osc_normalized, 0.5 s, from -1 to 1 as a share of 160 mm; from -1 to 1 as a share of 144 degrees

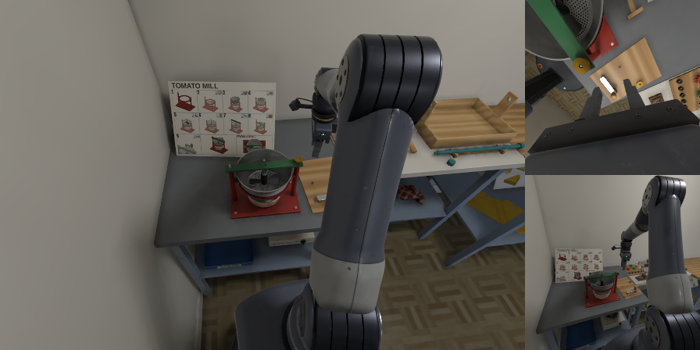R 526 -146 225, 0 0 -100, 95 -32 0, 42. Base. Head -12 51. Camera 16 137 777, 62 -13 -78, -21 -98 0

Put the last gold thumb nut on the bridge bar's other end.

[0.142, -0.418, -0.308, -0.001, 0.001, 0.374, 0.24, 0.000, 0.000, 0.000, 0.000, 0.000]
